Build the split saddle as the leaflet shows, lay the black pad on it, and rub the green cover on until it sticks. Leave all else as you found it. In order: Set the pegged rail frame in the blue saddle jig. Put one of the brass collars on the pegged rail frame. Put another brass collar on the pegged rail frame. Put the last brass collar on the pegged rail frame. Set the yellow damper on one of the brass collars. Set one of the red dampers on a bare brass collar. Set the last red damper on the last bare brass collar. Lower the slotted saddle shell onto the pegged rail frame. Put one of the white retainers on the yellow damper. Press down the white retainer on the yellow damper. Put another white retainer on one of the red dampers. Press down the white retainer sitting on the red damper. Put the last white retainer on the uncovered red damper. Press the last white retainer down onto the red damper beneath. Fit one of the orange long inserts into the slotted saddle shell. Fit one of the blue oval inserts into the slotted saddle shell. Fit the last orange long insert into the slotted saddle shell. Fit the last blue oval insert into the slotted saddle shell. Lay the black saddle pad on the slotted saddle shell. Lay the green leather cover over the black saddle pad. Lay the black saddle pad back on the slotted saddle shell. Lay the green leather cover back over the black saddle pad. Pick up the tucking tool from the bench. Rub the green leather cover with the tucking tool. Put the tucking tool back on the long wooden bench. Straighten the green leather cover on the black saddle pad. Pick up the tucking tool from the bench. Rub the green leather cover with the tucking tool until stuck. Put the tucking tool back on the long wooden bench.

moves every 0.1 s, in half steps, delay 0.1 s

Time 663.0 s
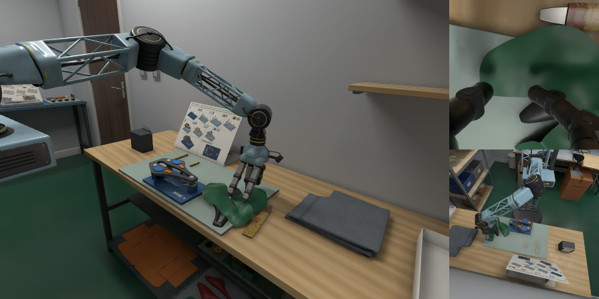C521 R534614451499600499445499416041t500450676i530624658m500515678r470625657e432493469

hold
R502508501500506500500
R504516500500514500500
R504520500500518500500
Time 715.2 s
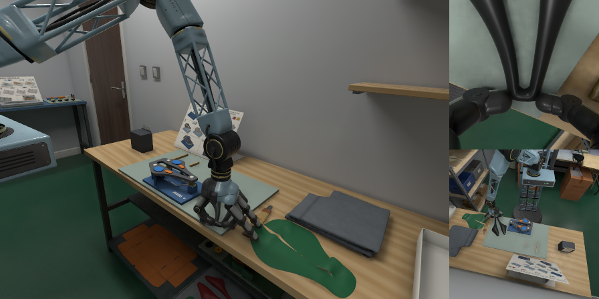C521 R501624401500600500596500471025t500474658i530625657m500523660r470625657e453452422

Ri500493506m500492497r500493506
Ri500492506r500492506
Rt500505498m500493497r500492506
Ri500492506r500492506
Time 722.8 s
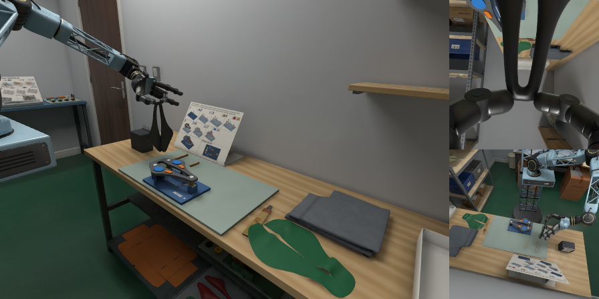C521 R425547513565550443566500575021t500476658i530620661m500521661r470622659e312462471

R474504448e465484473
R483504452
R489502458
R492502464
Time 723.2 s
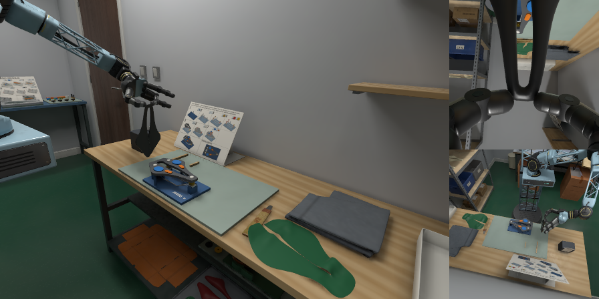C521 R419548502565550443566500575021t500476658i530620661m500521661r470622659e306459465

R495502471
R497500479
R505500482
R513500482
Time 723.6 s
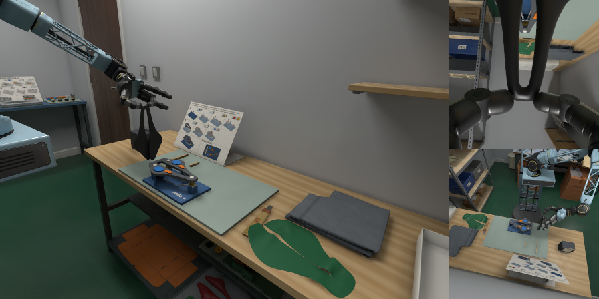C521 R418549496565550443566500575021t500476658i530620661m500521661r470622659e304456463

R518500483
R518500483
R517500485
R516498486
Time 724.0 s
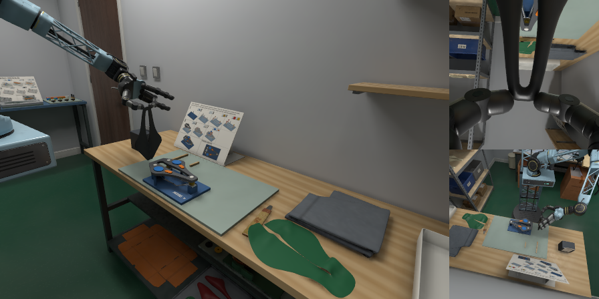C521 R422549493565550442566500575021t500476658i530620661m500521661r470622659e305456463

R511498490
R506500494
hold
hold
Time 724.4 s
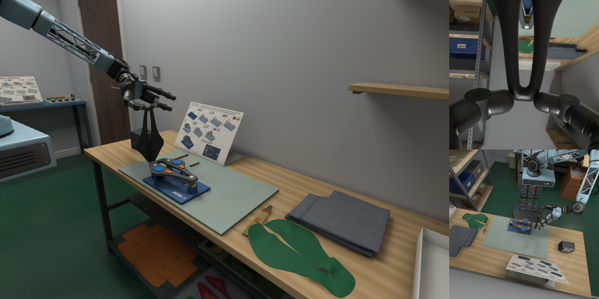C521 R424549491565550442566500575021t500476658i530620661m500521661r470622659e306455463

hold
hold
hold
hold
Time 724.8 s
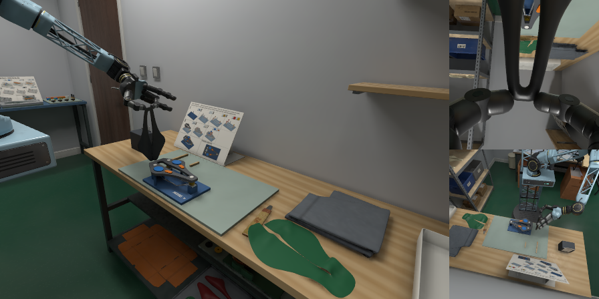C521 R424549491565550442566500575021t500476658i530620661m500521661r470622659e306455463

hold
hold
hold
hold
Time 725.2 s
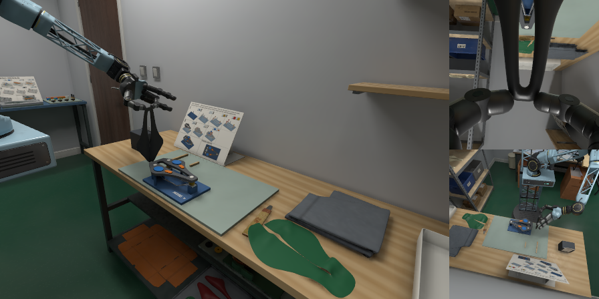C521 R424549491565550442566500575021t500476658i530620661m500521661r470622659e306455463

hold
hold
hold
hold
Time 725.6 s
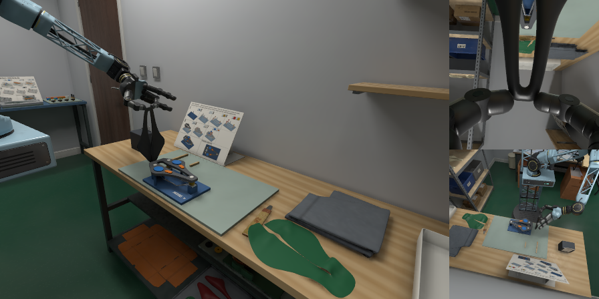C521 R424549491565550442566500575021t500476658i530620661m500521661r470622659e306455463

hold
hold
hold
hold
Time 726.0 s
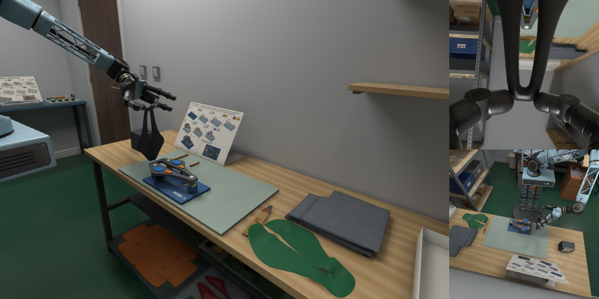C521 R424549491565550442566500575021t500476658i530620661m500521661r470622659e306455463

hold
hold
hold
hold
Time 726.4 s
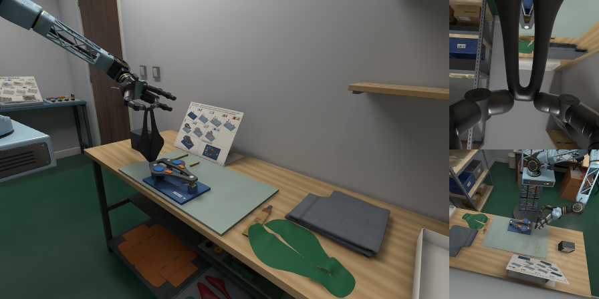C521 R424549491565550442566500575021t500476658i530620661m500521661r470622659e306455463

hold
hold
hold
hold
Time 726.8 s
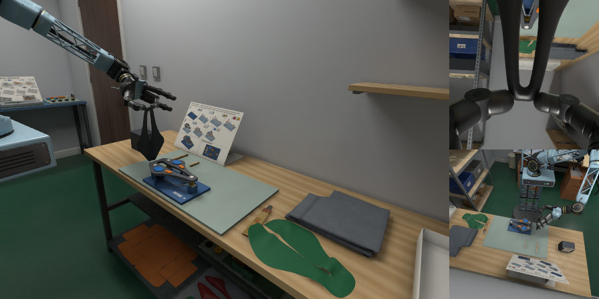C521 R424549491565550442566500575021t500476658i530620661m500521661r470622659e306455463

hold
hold
hold
hold
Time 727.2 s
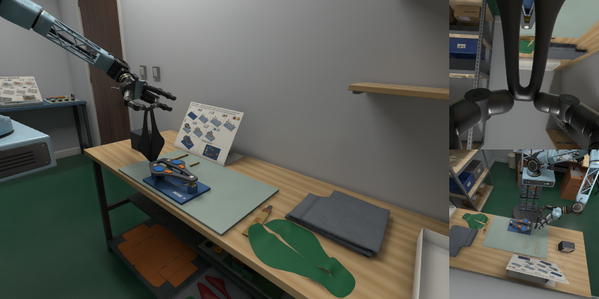C521 R424549491565550442566500575021t500476658i530620661m500521661r470622659e306455463

hold
hold
hold
hold
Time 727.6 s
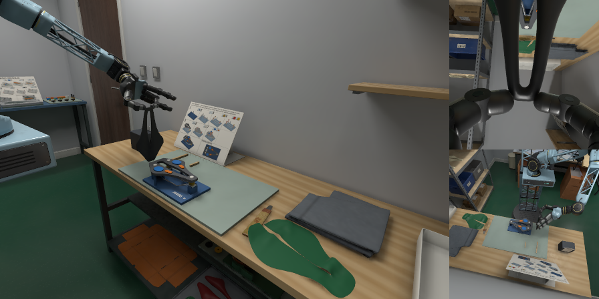C521 R424549491565550442566500575021t500476658i530620661m500521661r470622659e306455463

hold
hold
hold
hold
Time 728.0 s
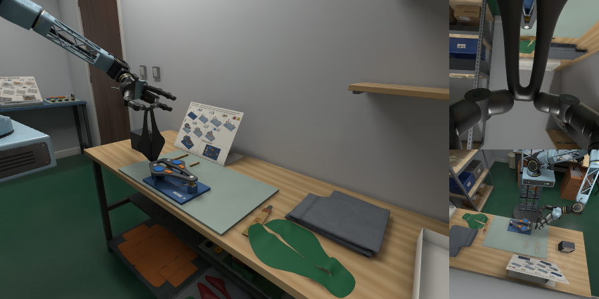C521 R424549491565550442566500575021t500476658i530620661m500521661r470622659e306455463

hold
hold
hold
hold
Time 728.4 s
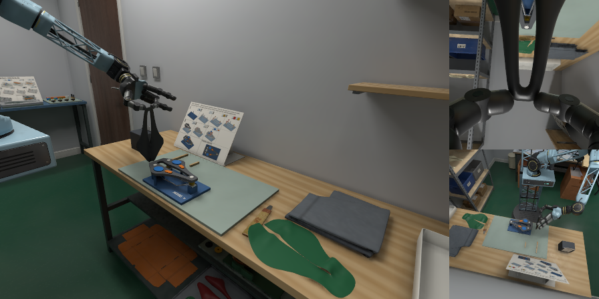C521 R424549491565550442566500575021t500476658i530620661m500521661r470622659e306455463

hold
hold
hold
hold
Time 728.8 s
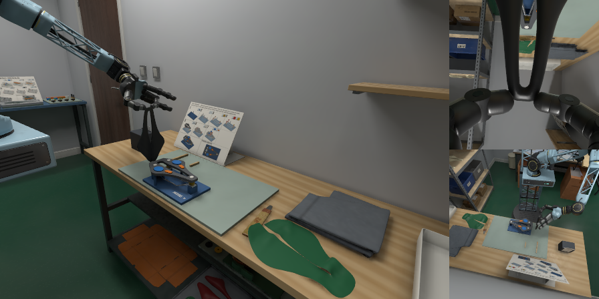C521 R424549491565550442566500575021t500476658i530620661m500521661r470622659e306455463

hold
hold
hold
hold
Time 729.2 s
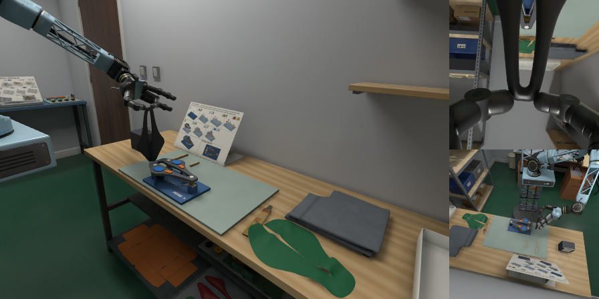C521 R424549491565550442566500575021t500476658i530620661m500521661r470622659e306455463

hold
R511502490
R521504478
R532506468
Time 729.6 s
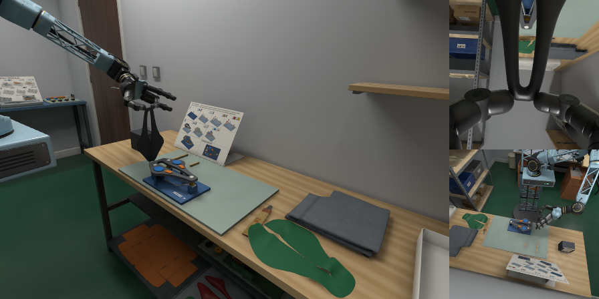C521 R425549490565550442566500575021t500476658i530620661m500521661r470622659e306455463

R537506464
R547506459
R557508451
R564514444
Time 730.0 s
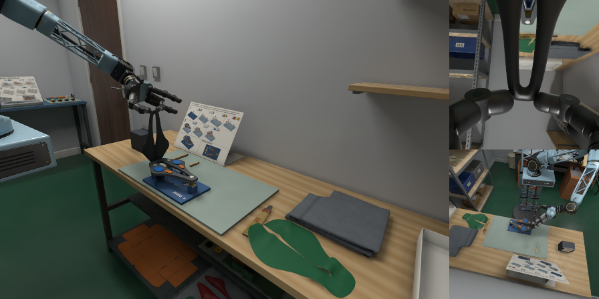C521 R434550481565550442566500575021t500476658i530620661m500521661r470622659e311454465

R565520442
R565526442505498503500e537500516
R564530444509498508500e549486512
R563536443514500516500e569468506
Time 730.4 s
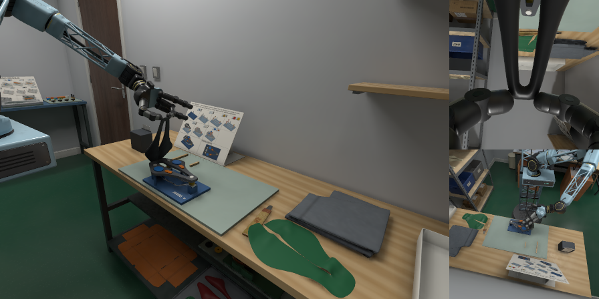C521 R448556469564552443566500575021t500476658i530620661m500521661r470622659e319453469

R560544446518500521500e590452500
R558550449523500524500e606442494
R554556452525500528500e609450493
R548558457525498528500e605460491
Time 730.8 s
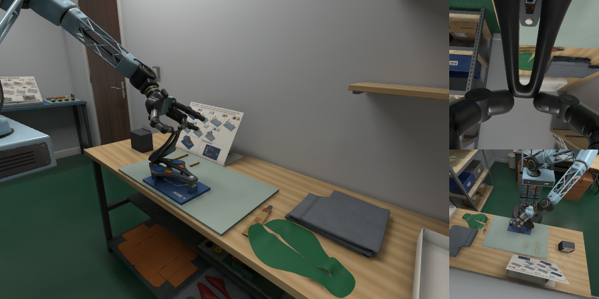C521 R461566458554568451567501575020t500477658i530620661m500520661r470622659e340444469

R541556465524498525500e608462486
R533552471523500524500e609464481
R528552475523500524500e607472480
R525554480521500523500e608476476
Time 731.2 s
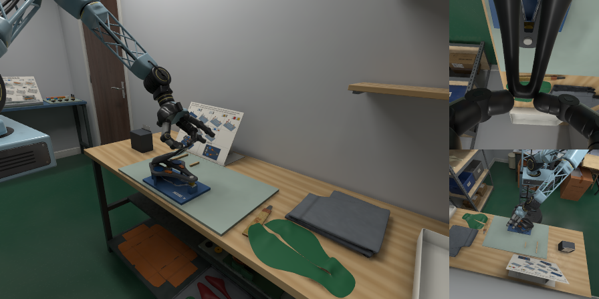C521 R469579451541584463566501575020t500477658i530620661m500520661r470622659e362439467

R521550482520500520500e606476470
R517546485519500519500e604478467
R515540488517500518500e601480464
R509526494513500513500e570486471
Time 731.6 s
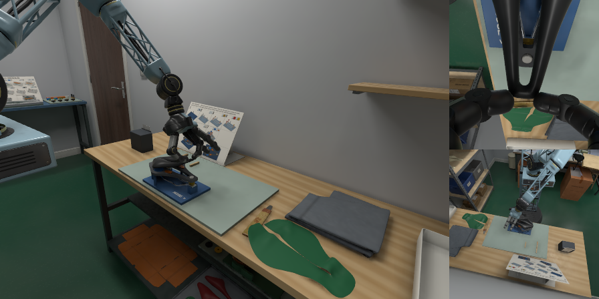C521 R473590447528592475566500575020t500477658i530620661m500520661r470622659e383436462

Re531492482
R497500501
hold
hold
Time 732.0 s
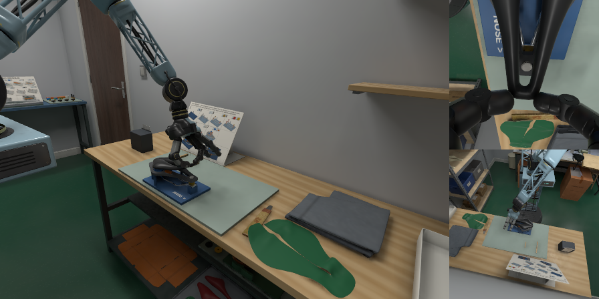C521 R474592447525594478566500575020t500477658i530620661m500520661r470622659e387435459

hold
hold
R502516497506500509500e540496485
R507532493514500516500e580494468
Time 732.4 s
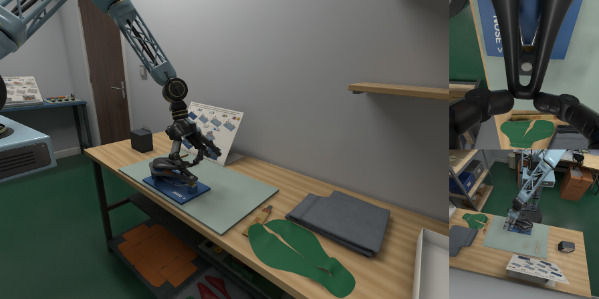C521 R474592447524595479566500575020t500477658i530620661m500520661r470622659e390434458

R514540490518500521500e597494455
R510536492519500522500e599496449
R506532494519500522500e594498446
R505526496519500519500e585500448
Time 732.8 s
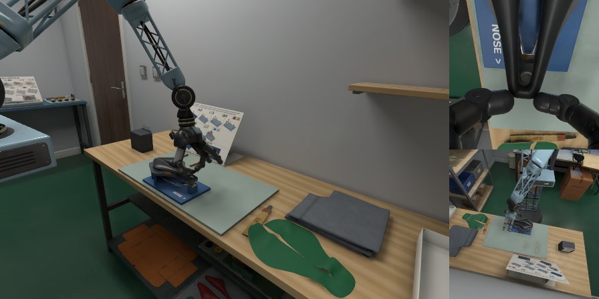C521 R476600445510599490566501575020t500477658i530620661m500520661r470622659e409434450

R504522498517500518500e574500450
R501512498511500512500e550498463
Re523498479
Rt500501500
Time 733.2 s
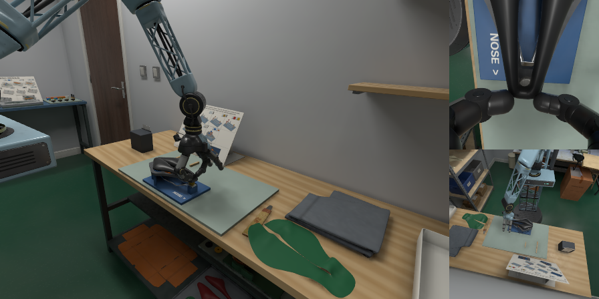C521 R476604445500600499566500575020t500477658i530620661m500520660r470622659e419434443

hold
hold
Ri500504496
Rt500499500i500505496m500501500r500501500
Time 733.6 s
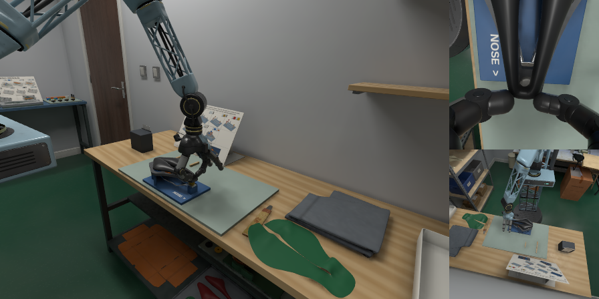C521 R476604445500600500566500575020t500477658i530620661m500520660r470622659e419434442

Rt500496500m500504500r500502499
Rt500495500m500505500r500502498
hold
hold
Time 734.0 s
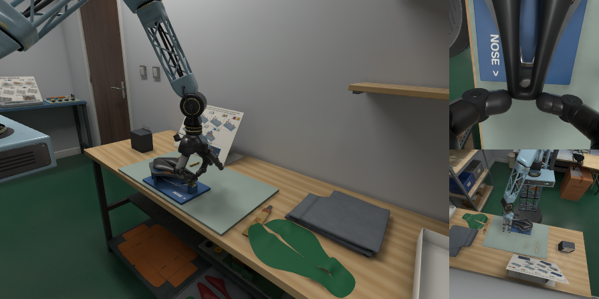C521 R476604445500600500566500575029t500473658i530624657m500525660r470624657e419434442

hold
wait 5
R503496499
R505488496
R506478494
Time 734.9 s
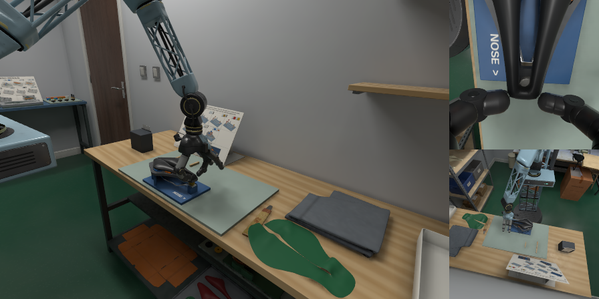C521 R477603445500600500566500575030t500472658i530625657m500525660r470624657e419434442

R500464500
R494460506
R492476505
hold
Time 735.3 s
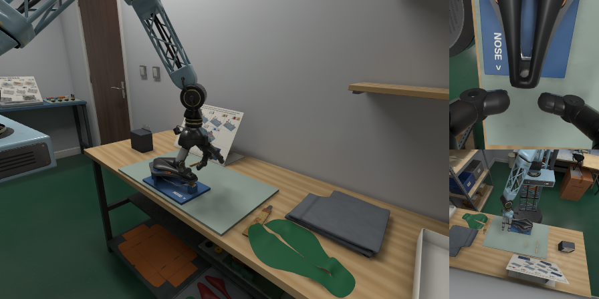C521 R476596445500600500566500575030t500472658i530625657m500525660r470624657e414430440

hold
hold
Rt500499501m500501501
Rt500488511m500512510
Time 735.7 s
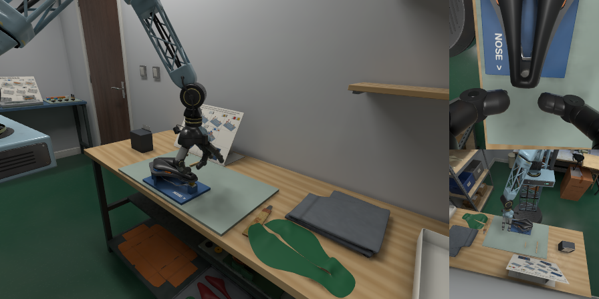C521 R476597445500600500566500575030t500472658i530625657m500526661r470624657e414430440

Rt500467520m500535519
Rt500451518m500553516
Rt500453508m500546507
Rt500466499
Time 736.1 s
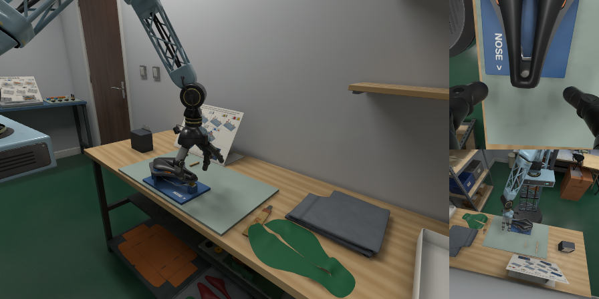C521 R476597445500600500566500575126t500427679i530625657m500577681r470624657e414430440

Rt500480496m500514497
Rm500507498
Rt500496499
Rt500502500m500497500
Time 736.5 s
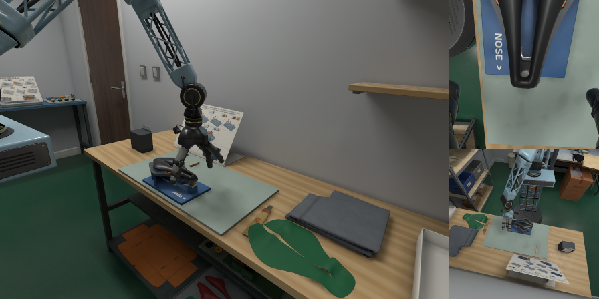C521 R476597445500600500566500575152t500408676i530625657m500590678r470624657e414430440

R502498501t500506500m500493500
R501498503t500509500m500490500
R500498504t500510500m500490500
R497496505t500510500m500490500
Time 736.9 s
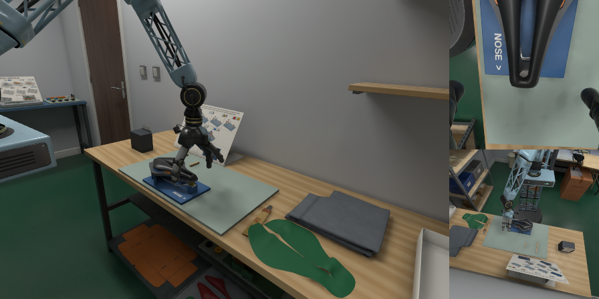C521 R476596446500600500566500575138t500417676i530625657m500579678r470624657e414430441

R494496506t500508500m500490500
R491494506t500507499m500490499
R490494508t500506499m500489500
R490494508t500507499m500489500
